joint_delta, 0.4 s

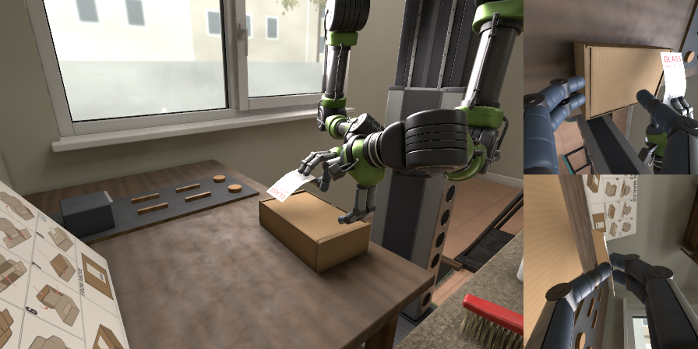R joints -59 -19 119 -40 -79 65, 429 -24 159, 99 -9 -10, 10 -1 100, 0, tips 0 -7 144, 12 6 146, -12 7 146. L joints 12 11 99 76 -112 104, 500 140 161, -5 -50 -86, -8 -86 50, 63, tips 0 41 145, 12 -39 147, -12 -39 146. Torso joints 659. Base. Camera 926 488 410, -54 -77 -34, -82 57 -2

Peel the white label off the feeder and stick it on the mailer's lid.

R452537459488473539501t500506497i500494497m500495498 L500499501500500500500t500500500i500500500m500501500 B500500500
